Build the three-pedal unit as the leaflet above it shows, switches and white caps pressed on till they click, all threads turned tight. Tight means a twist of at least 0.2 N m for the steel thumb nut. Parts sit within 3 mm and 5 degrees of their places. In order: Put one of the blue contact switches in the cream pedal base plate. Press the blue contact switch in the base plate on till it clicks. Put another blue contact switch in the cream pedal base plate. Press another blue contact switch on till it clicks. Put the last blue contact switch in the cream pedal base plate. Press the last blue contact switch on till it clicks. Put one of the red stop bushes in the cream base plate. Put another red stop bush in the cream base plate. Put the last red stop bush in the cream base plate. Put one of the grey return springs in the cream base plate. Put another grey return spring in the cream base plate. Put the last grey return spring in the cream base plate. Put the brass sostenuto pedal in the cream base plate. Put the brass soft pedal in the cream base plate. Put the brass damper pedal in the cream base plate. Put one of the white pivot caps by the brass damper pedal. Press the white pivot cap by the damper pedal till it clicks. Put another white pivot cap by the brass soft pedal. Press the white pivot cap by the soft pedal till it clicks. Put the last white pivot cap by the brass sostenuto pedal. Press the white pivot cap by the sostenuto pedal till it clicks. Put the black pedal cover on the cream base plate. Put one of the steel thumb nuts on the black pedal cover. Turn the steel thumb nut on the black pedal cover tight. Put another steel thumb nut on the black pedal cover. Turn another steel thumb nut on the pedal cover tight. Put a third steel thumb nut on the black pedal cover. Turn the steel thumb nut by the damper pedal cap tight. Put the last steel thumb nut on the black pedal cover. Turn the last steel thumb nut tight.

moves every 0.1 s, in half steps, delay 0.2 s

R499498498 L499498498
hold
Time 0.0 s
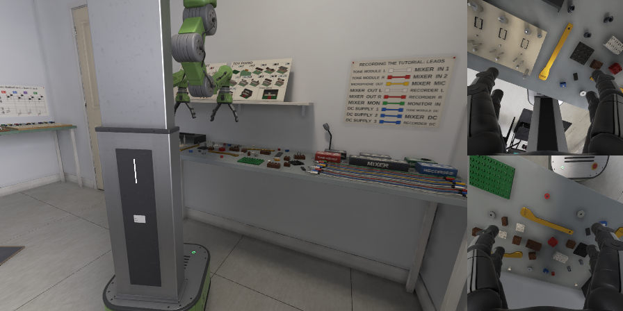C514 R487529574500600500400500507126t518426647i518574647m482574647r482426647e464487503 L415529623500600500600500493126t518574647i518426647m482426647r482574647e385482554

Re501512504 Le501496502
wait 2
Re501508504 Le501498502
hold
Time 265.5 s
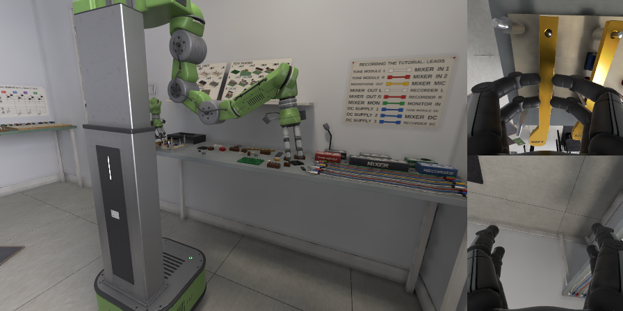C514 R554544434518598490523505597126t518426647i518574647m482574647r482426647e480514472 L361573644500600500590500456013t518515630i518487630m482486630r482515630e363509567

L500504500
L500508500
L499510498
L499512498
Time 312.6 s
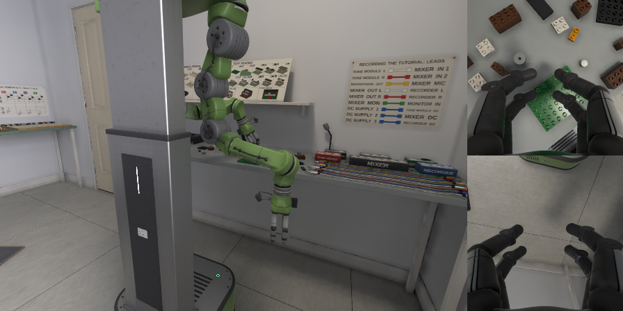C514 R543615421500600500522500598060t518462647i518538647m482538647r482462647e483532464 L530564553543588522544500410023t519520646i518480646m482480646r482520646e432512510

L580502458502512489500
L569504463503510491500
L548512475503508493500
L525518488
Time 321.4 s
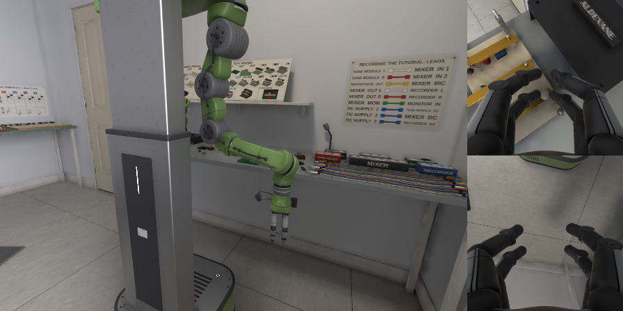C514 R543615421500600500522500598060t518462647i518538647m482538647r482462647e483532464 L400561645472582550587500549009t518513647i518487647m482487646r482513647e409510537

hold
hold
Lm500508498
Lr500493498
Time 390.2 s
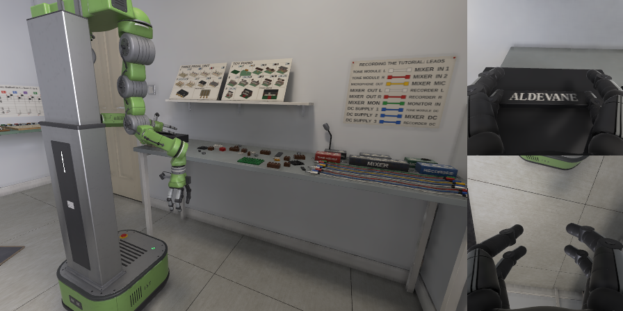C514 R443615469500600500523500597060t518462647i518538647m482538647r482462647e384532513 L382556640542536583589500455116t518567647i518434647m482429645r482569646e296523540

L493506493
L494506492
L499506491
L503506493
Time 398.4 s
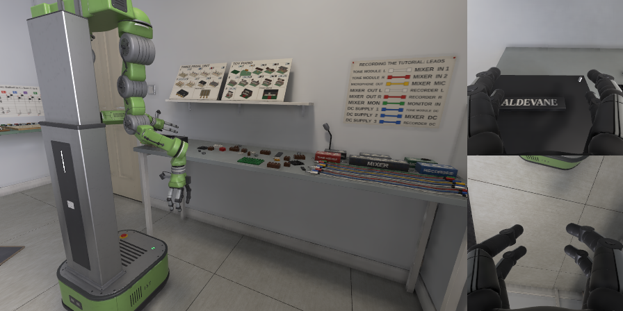C514 R443615469500600500523500597060t518462647i518538647m482538647r482462647e384532513 L388552634543540581588500453119t518566647i518431647m482430646r482570646e295521541

L587510439482508510500t500497500i500511500m500512500r500488500
L585510437482510510500t500492500i500511500m500511500r500489500
L585508437481510511500t500490500i500511500m500512500r500488500
L584512438481510511500t500491500i500511500m500512500r500488500
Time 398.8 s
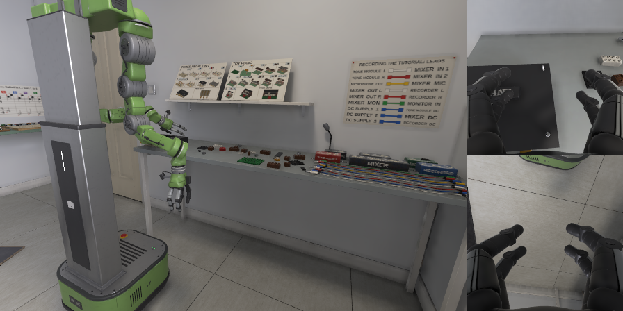C514 R443615469500600500523500597060t518462647i518538647m482538647r482462647e384532513 L406555621544552573586500448103t518564647i518445647m482444647r482557647e304520547

L584510438482508510500t500492500i500511500m500511500r500488500
L584510438482508510500t500492500i500512500m500512500r500488500
L584510438483510511500t500491500i500512500m500512500r500488500
L584510438482510512500t500491500i500512500m500512500r500488500
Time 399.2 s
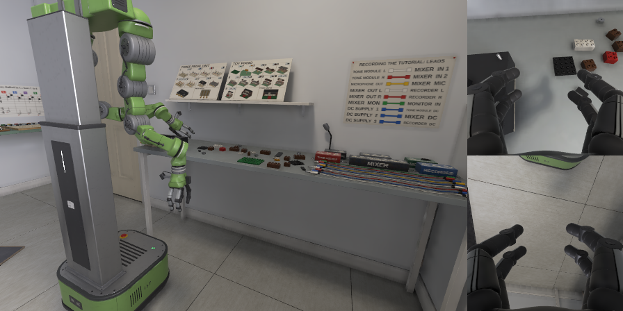C514 R443615469500600500523500597060t518462647i518538647m482538647r482462647e384532513 L424557607544564564582500443078t518552647i518458647m482457647r482543647e319518551

L582510439482510512500t500490500i500511500m500511500r500489500
L582510442483508511500t500490500i500505500m500505500r500495500
L576514444485508510500t500489500i500504500m500505500r500495500
L569516448486508507500t500488500
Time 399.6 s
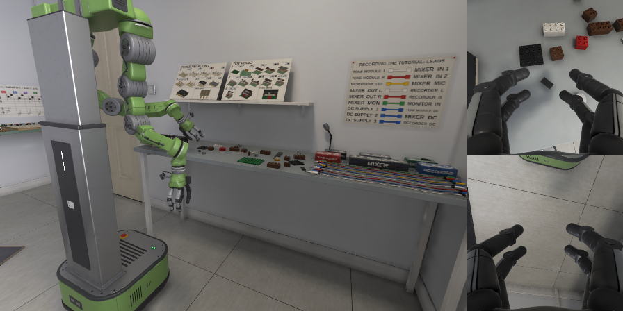C514 R444615469500600500523500597060t518462647i518538647m482538647r482462647e384532513 L442561593541575553578501438053t518540647i518471647m482471647r482529647e338513552

L556520457488508508500t500496499i500508498m500508498r500492498
L532526473t500487496i500521493m500521493r500479493
L512530489496502501500t500497499i500502499m500502499r500498499
L499528498t500498501i500493502m500493502r500506502
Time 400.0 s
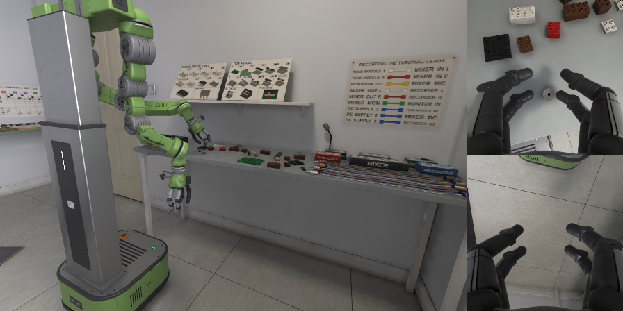C514 R444615469500600500523500597060t518462647i518538647m482538647r482462647e384532514 L456565582537581545575501434036t518529647i518477646m482477646r482523646e355507551

L497518502t500503502
L496508501
L497502499
hold
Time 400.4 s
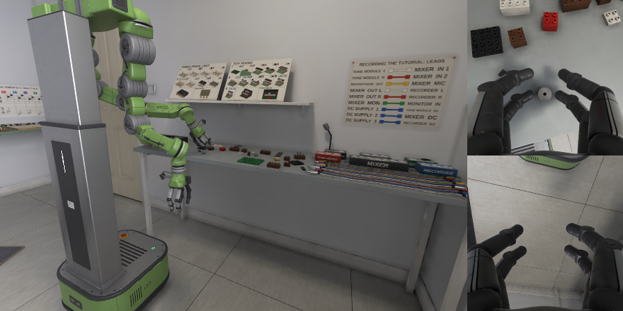C514 R443615469500600500523500597060t518462647i518538647m482538647r482462647e384532514 L457570582537582543575500434035t518526647i518475647m482475646r482524646e357507551

Lr500501500
hold
L497506499500502500500
L500516500500506500500
L500528500500506500500
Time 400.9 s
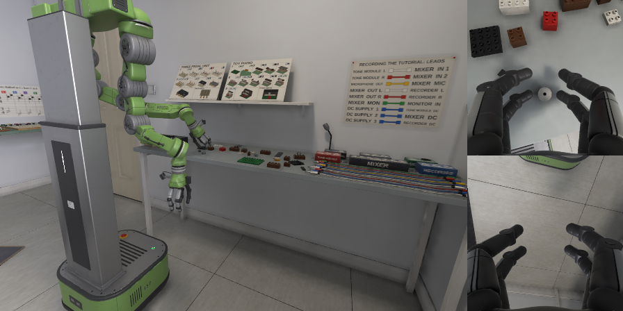C514 R444615469500600500523500597060t518462647i518538647m482538647r482462647e384532514 L457570582538582543575500434036t518526647i518474647m482474647r482526647e357507551

L500532500501506497500
L496528498
L496518498
L497508499500500500500
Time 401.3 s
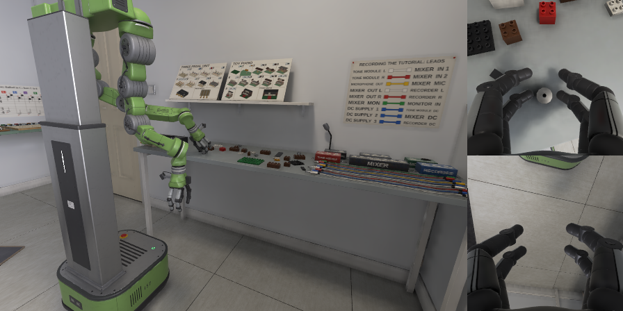C514 R444615469500600500523500597060t518462647i518538647m482538647r482462647e384532514 L457577582540582542572500431036t518526647i518474647m482474647r482526647e357508551

hold
hold
Lt500497500i500503500m500503500r500497500
Lt500495500i500505500m500505500r500495500
Lt500495500i500505500
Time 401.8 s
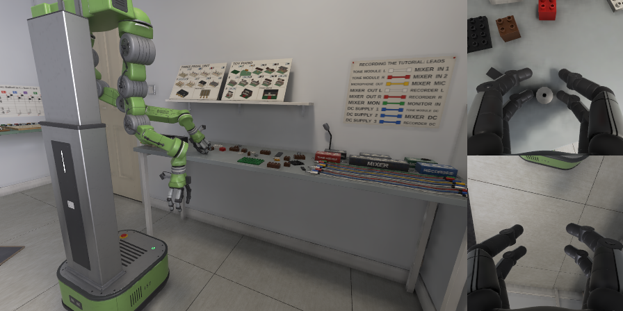C514 R444615469500600500523500597060t518462647i518538647m482538647r482462647e384532514 L457578582540582542572500431036t518526647i518474647m482474647r482526646e357509551

Lt500495500i500505500m500505500r500495500
Lt500496500i500505500m500505500r500495500
Lt500498499i500503499m500503499r500497499
Lt500492497i500512496m500512496r500489496
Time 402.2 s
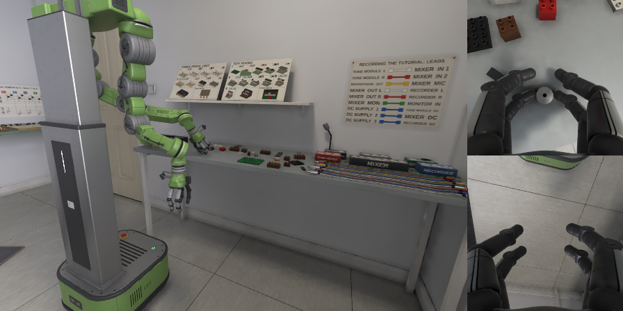C514 R443615469500600500523500597060t518462647i518538647m482538647r482462647e384532514 L457578582540582542572500431024t518520647i518480647m482478647r482521647e357509551

Lt500486495i500520492m500521492r500480492
Lt500483493i500524489m500526489r500474489
Lt500489495i500516493m500524490r500476490
L499496498t500510504i500487505m500501501r500500501
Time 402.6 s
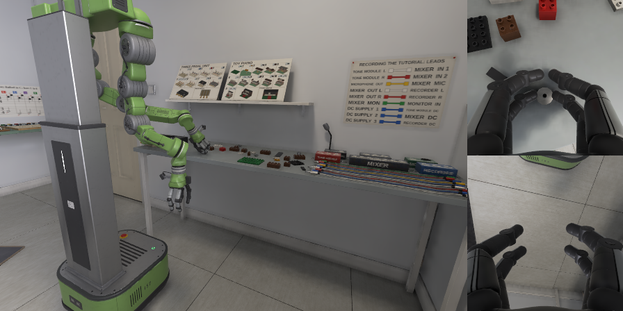C514 R444615469500600500523500597060t518462647i518538647m482538647r482462647e384532514 L457578582540582542572500431000t518509643i518494642m482482646r482518645e357509551

L499488498i500486506r500501502
L499478498m500501501
L497464499i500494502m500503500
L497456499r500497500
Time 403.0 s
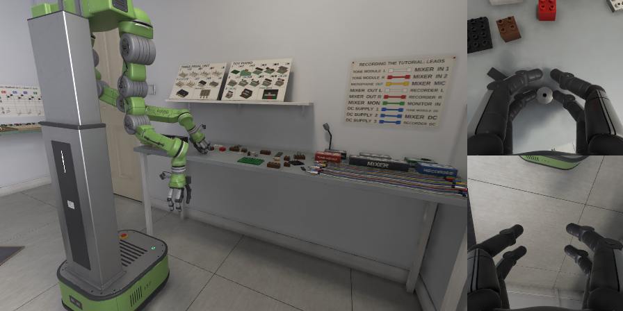C514 R444615469500600500523500597060t518462647i518538647m482538647r482462647e384532514 L457577582540582542572500431014t518516646i518486646m482481647r482520647e357509551

L498460501
L497472499m500503499r500496499
L497484499
Lm500504499r500496498
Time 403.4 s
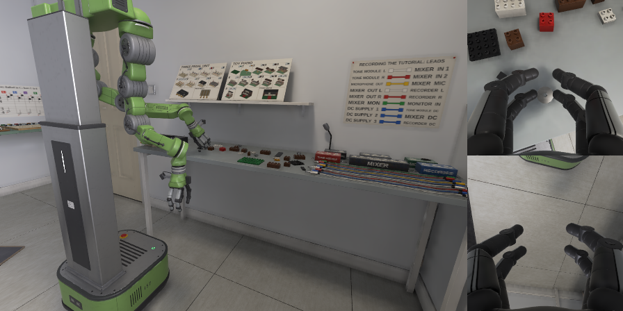C514 R443615469500600500523500597060t518462647i518538647m482538647r482462647e384532514 L457570582540582541572500431019t518517647i518483647m482481647r482520648e356508551

Lr500495498
hold
Lm500505498
Lr500495498
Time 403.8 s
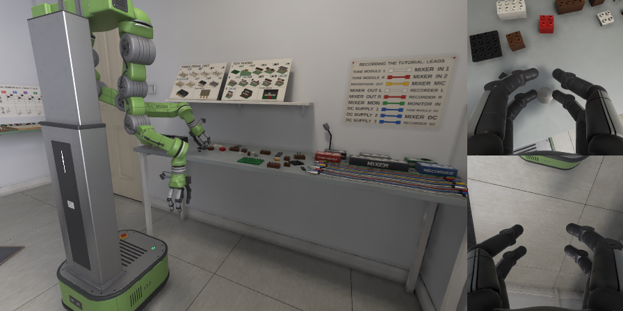C514 R444615469500600500523500597060t518462647i518538647m482538647r482462647e384532514 L457568582540582542572500431019t518517647i518483647m482481647r482519647e356507551

L497490499
L497480502m500506498
L483470514500498500500
L466466528500494500500r500494498
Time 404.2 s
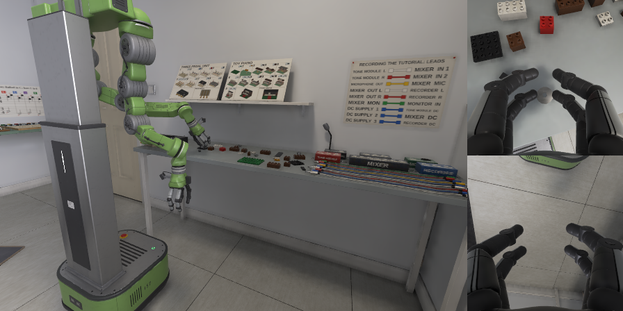C514 R444615469500600500523500597060t518462647i518538647m482538647r482462647e384532514 L457567582540582542572500431019t518517647i518483647m482481647r482519647e355507551

L445468544500490500500
L431472559500488500500m500507498
L421482566500486500500
L419488569501486502500
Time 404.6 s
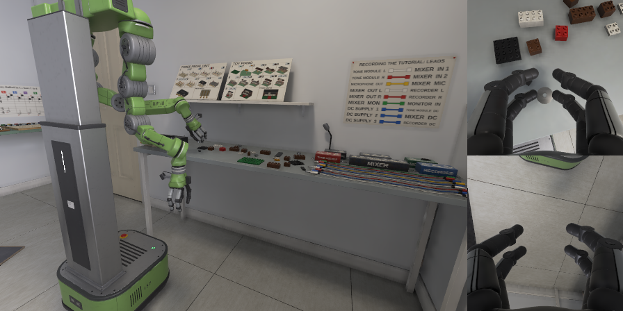C514 R444615469500600500523500597060t518462647i518538647m482538647r482462647e384532514 L449561589538582543575500434019t518517647i518483647m482481647r482519647e350508553

L419490569501486502500r500493498
L419490569501486502500
L419492569500486500500m500508497
L419490569500484500500
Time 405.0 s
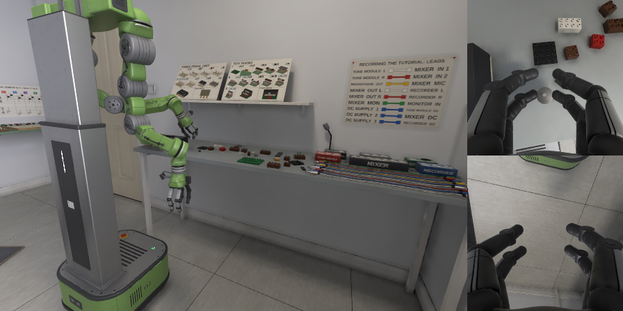C514 R444615469500600500523500597060t518462647i518538647m482538647r482462647e384532513 L432558604534582546581500442019t518517647i518483647m482481647r482519647e338511556

L419490569501484502500
L418490568501486502500r500492498
L418492568501486502500
L419492569501486502500
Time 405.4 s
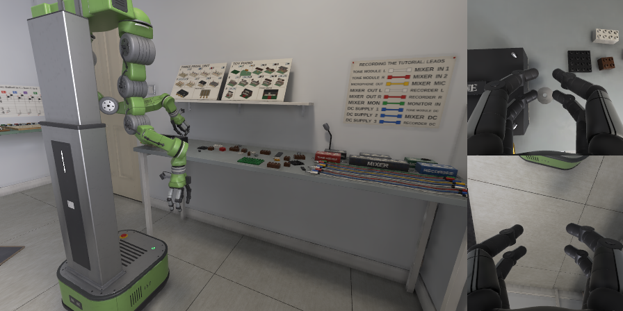C514 R444615469500600500523500597060t518462647i518538647m482538647r482462647e384532513 L415556619529582550587499451019t518517647i518483647m482482647r482519647e328512557

L419490569501486502500m500508498
L421490568500486500500r500491497
L420490567500484500500
L420490567501484502500m500509497
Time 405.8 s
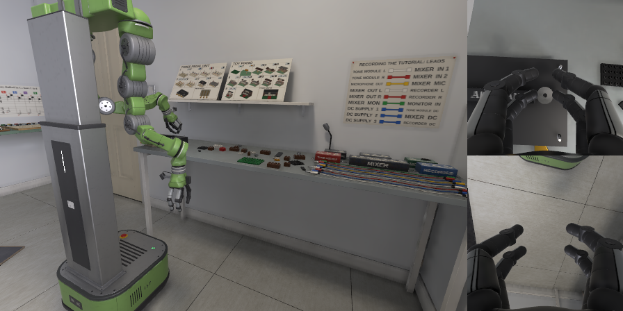C514 R443615469500600500523500597060t518462647i518538647m482538647r482462647e384532513 L398554635524582552591500459019t518517647i518483647m482482647r482519647e321513558

L419490569501486502500r500491497
L421490568503486501500
L421490566503486501500e491492516
L423492564500486500500r500490497e494492519
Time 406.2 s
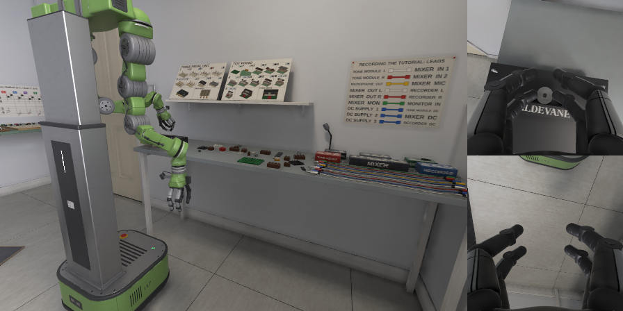C514 R443615469500600500523500597060t518462647i518538647m482538647r482462647e384532513 L381552650518582554595500469019t518517647i518483647m482482647r482518647e318513560

L430494560500488500500m500510497e496494522
L436500551501490502500e496498519
L456508535501492502500
L478522517m500510496
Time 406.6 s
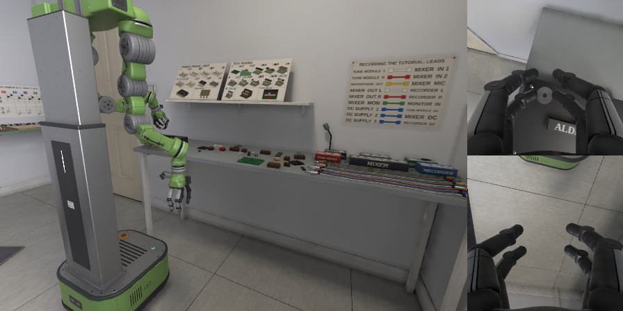C514 R443615469500600500523500597060t518462647i518538647m482538647r482462647e384532513 L366551664513582556597499478019t518517647i518483647m482482647r482518647e316511564

L493524504
L497518499m500511496r500490497
L498510497
hold
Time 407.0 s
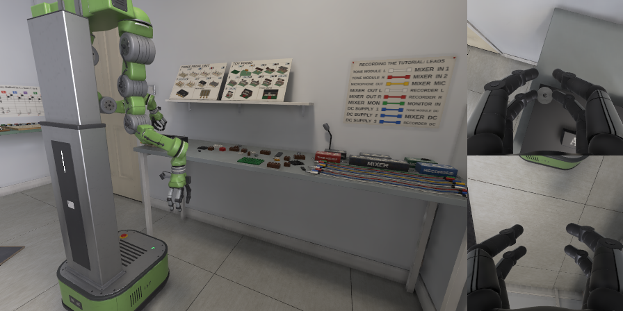C514 R443615470500600500523500597060t518462647i518538647m482538647r482462647e384532513 L361555668511582556598500480019t518517647i518483647m482482647r482518647e316512566

hold
Lr500489497
Lr500489496
L500500500
L500502500
L500504500r500489496
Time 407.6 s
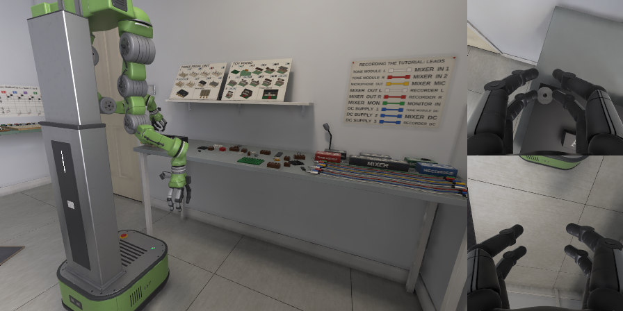C514 R443615469500600500523500597060t518462647i518538647m482538647r482462647e384532513 L361556667511582556598500480019t518517647i518483647m482482647r482518647e316513566

L499504498m500511497
L499504498r500488496
L499504498m500512496
L499506498
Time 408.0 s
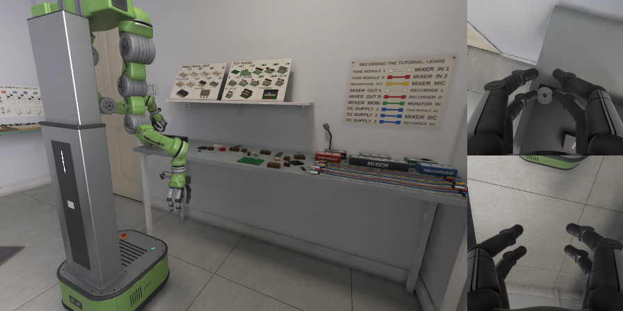C514 R443615469500600500523500597060t518462647i518538647m482538647r482462647e384532513 L361557668511582556598500480019t518517647i518483647m482482647r482518647e316513566

L499506498
L499508498
L499510498m500513496
L499508498
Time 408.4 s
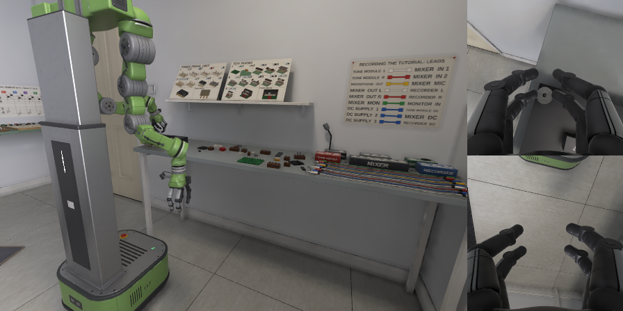C514 R443615469500600500523500597060t518462647i518538647m482538647r482462647e384532513 L361559668511582556598500480019t518517647i518483647m482482647r482518647e316513566

hold
hold
hold
Lm500513495
L499500498
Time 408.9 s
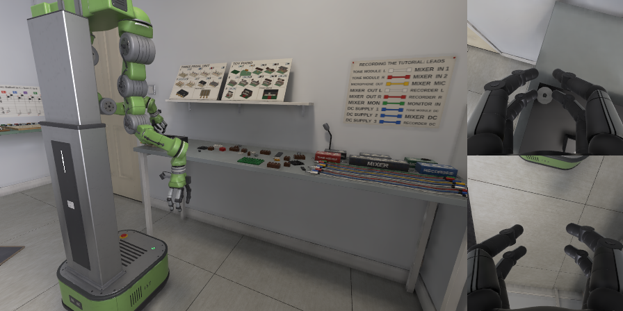C514 R443615469500600500523500597060t518462647i518538647m482538647r482462647e384532513 L361560668511582556598500480019t518517647i518483647m482482647r482518647e316514566

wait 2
Lt500504500i500495500m500509496r500492496
Lt500508500i500492500m500504496r500496497
Lt500507500m500503497r500498497
L499500498m500502497r500499498
Lm500501498r500500498
Lm500500499r500500499
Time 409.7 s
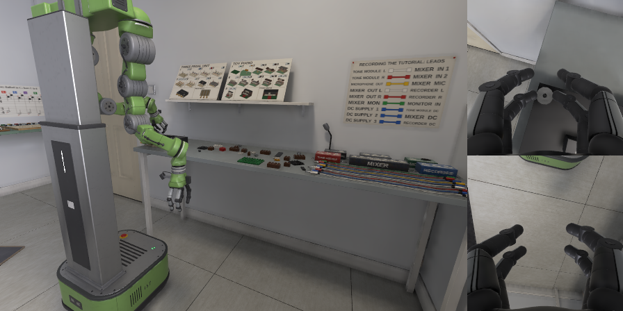C514 R443615470500600500523500597060t518462647i518538647m482538647r482462647e384532513 L361561668511582556598500480033t518525647i518476647m482481645r482519645e316514566

L499498496497490499500m500499500r500501500
L498498494486466500500m500499501r500502501
L498500494474446501500m500498501r500503502
L499502491464432498500m500496502r500504502
L502504489461424493500
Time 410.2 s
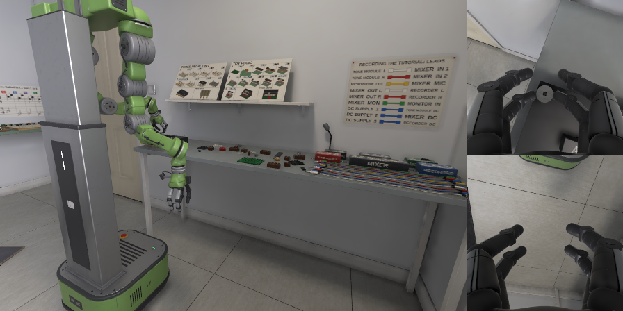C514 R443615469500600500523500597060t518462647i518538647m482538647r482462647e384532513 L361561667505584553600499491034t518525647i518475647m482480644r482520645e318513568

L505502489458420485500m500497501r500502501
L506502491459414479500
L510504493465410473500r500501500
L512502497473406470500
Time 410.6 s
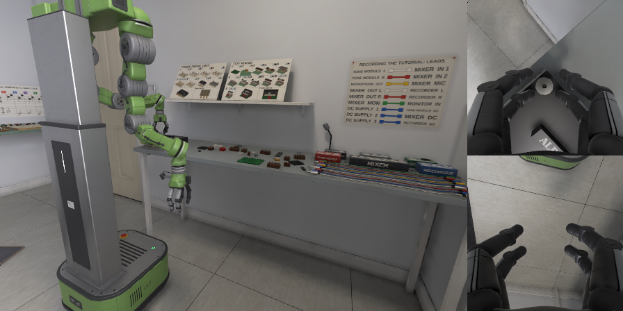C514 R444615470500600500523500597060t518462647i518538647m482538647r482462647e384532513 L361562664489596526590499544034t518525647i518475647m482476646r482524647e327505583

L510500500480402470500
L507498507489400476500
L504498509497398488500
L499498513499394496500
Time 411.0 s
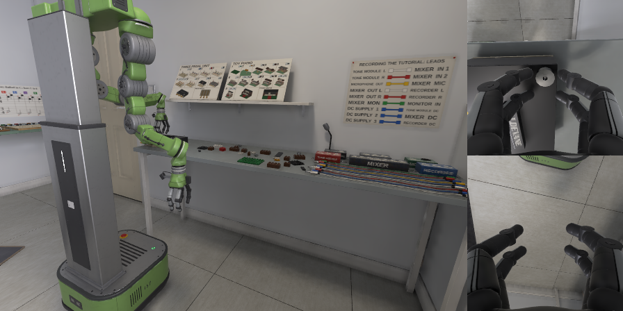C514 R443615470500600500523500597060t518462647i518538647m482538647r482462647e384532513 L364563663501600500540500592034t518525647i518475647m482475646r482525647e329502594

L496498512502392499500
L495498513502392499500
L491498511500392500500
L487498509500392500500
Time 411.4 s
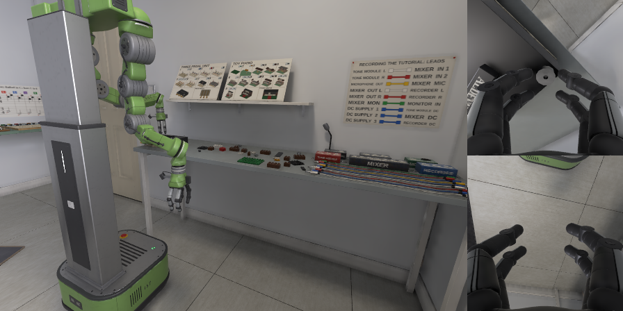C514 R443615469500600500523500597060t518462647i518538647m482538647r482462647e384532513 L365563666507600502464500593034t518525647i518475647m482475646r482525647e328505595

L485500506500394500500
L483500504500396500500
L484498501500396500500
L484498498500398500500
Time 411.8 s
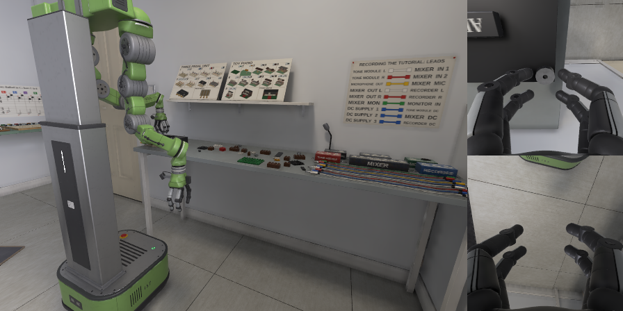C514 R443615470500600500523500597060t518462647i518538647m482538647r482462647e384532513 L362563668503600506408500539034t518525647i518475647m482475646r482525647e328508595

L487500495500402500500
L488500493500406500500
L488498493500410500500
L489498491500414500500
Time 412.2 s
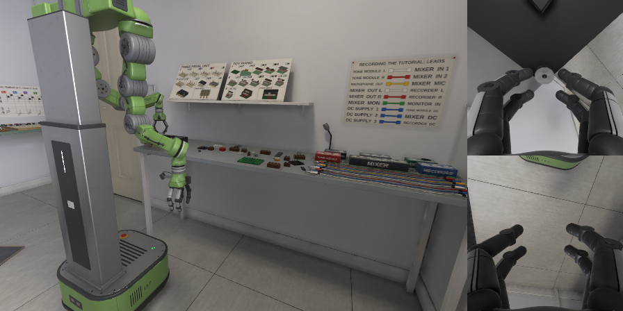C514 R443615469500600500523500597060t518462647i518538647m482538647r482462647e384532513 L359563668498600507406500466034t518525647i518475647m482475646r482525647e328509595

L490498490500420500500
L493498490500426500500
L496498491500432500500
L496500491500446500500t500495500i500505500m500504500r500496500
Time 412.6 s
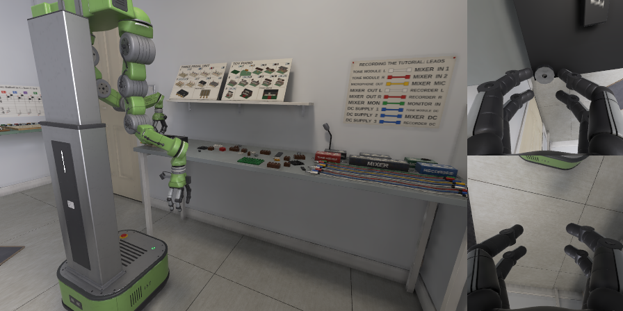C514 R443615470500600500523500597060t518462647i518538647m482538647r482462647e384532513 L357563667495600504445500416034t518525647i518475647m482475646r482525647e328511595

L498498494500472500500r500495500
Lt500495500i500505500m500504500r500495500
Lt500495500i500505500m500504500r500495500
Lt500498500i500502500m500501500r500498500
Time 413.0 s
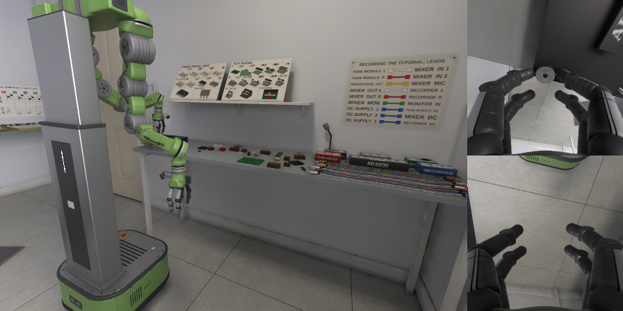C514 R443615470500600500523500597060t518462647i518538647m482538647r482462647e384532513 L356563665493600502481500402028t518522647i518478647m482478646r482522647e328511595

Lt500491496i500515494m500513495r500487495
Lt500482492i500527487m500525489r500475488
Lt500479490i500531485m500527487r500473486
L499498498t500482492i500528487m500516493r500484492
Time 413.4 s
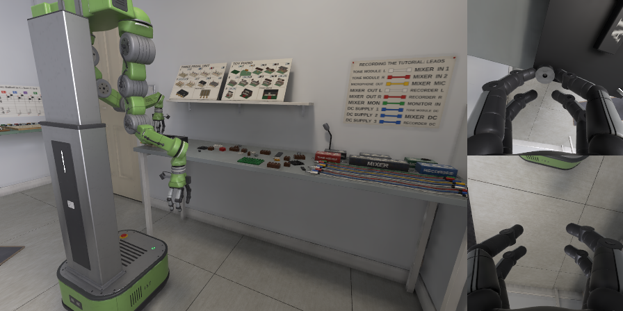C514 R443615469500600500523500597060t518462647i518538647m482538647r482462647e384532513 L356563665493600502481500402021t518518647i518481647m482483645r482517646e328511595

Lt500482493i500526489m500511496r500489496
Lt500484494i500524491m500509497r500491497
Lt500485494i500522491m500507497r500493497
Lt500488495i500518493m500504498r500496498
L500498500500512500500t500493498i500512496m500498501r500502501
L501496504500542500500t500494498i500509497m500495502r500504502
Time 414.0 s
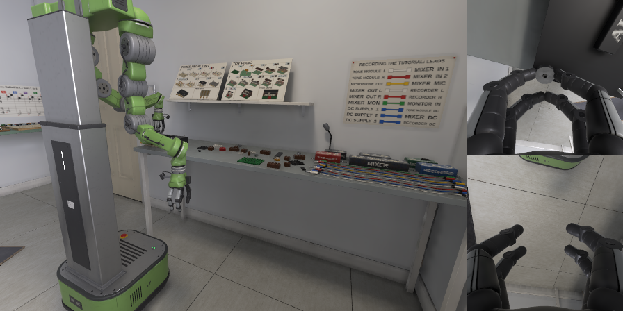C514 R443615469500600500523500597060t518462647i518538647m482538647r482462647e384532513 L356563665493600502481500402019t519517646i518482646m482494642r482506642e328511595

Re500502500 L501496509500572500500t500495498i500508497m500495502r500505502e501486502
L505496511500594500500t500495499i500507498m500495502r500505502
L508496512500608500500t500496499
L511496509500612500500t500494498i500509497m500499500r500501500
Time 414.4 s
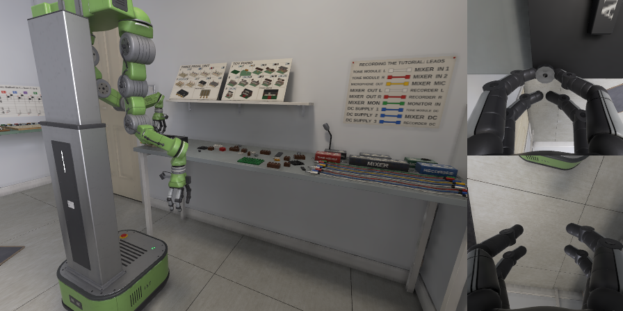C514 R443615470500600500523500597060t518462647i518538647m482538647r482462647e384532513 L357563667494600504446500416021t519518646i518481647m482489644r482510644e328510595

L512496507500612500500
L514498503500612500500t500495498i500507498m500499500r500501500
L514498500500612500500i500508497m500499500r500501500
L515496497501612497500t499494498i500510497m500501500r500499500
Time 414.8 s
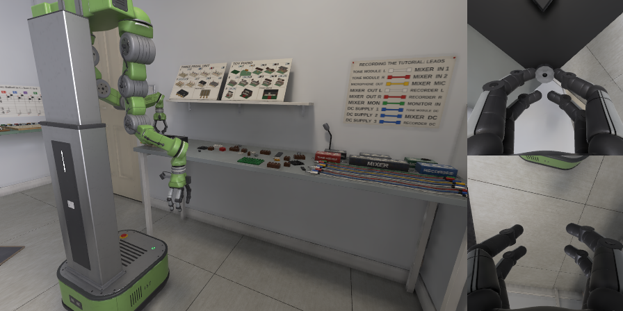C514 R443615470500600500523500597060t518462647i518538647m482538647r482462647e384532513 L360563669498600507401499483021t519518647i518481647m482488644r482511644e328508595

L513496494499610498500t499493498i500512496m500503499r500496499
L513496491500610500500t500492497i500513495m500505498r500495498
L511496488500612500500t500493498i500512496m500503499r500497499
Re500502500 L507496486500612500500t500495498i500510497m500499500r500501500e500482500
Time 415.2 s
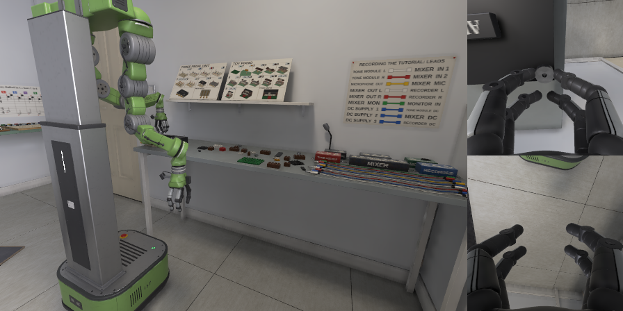C514 R443615469500600500523500597060t518462647i518538647m482538647r482462647e384532513 L363563669504600506415500552021t518517647i518481647m482488644r482511644e328507595

Re500504500 L504496485500612500500t500496499i500508498m500496502r500504502e500480500
Re500504500 L502496484500612500500t500497499i500507498m500495502r500505502e500482500
Re500504500 L499496484500612500500t500498499i500506498m500495502r500505502e501482502
Re500504500 L495498482500612500500i500505498m500496501r500504501e500482500
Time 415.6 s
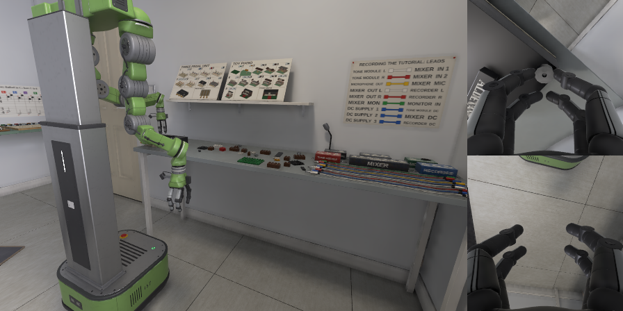C514 R443615469500600500523500597060t518462647i518538647m482538647r482462647e384532513 L365563665507600501491500600021t519517647i518480647m482488644r482510644e328503595

L492498484500612500500t500499499r500503501
L488498486500612500500t500497499i501508498m500501500r500499500
L487498487500612500500t500493498i501513496m500506498r500494498
L484498491500612500500t500489496i501518493m500511495r500489495
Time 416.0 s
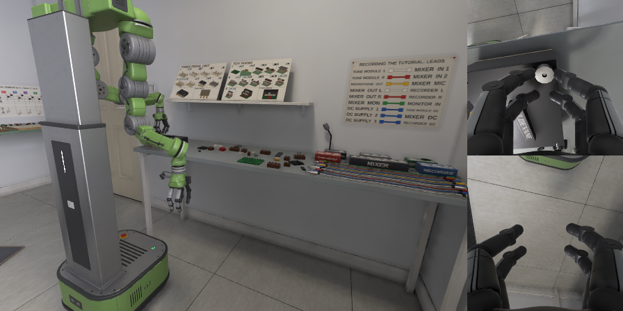C514 R443615469500600500523500597060t518462647i518538647m482538647r482462647e384533514 L364563662505600496568500574022t519518647i518480647m482484645r482515646e328500595

L484498494500612500500m500510496
L483498497500612500500t500492497i501514495m500503499r500497499
L483498500500612500500t500494498i501511497m500497502r500503502
L483498504500612500500t500495498i501509497m500495502r500504502
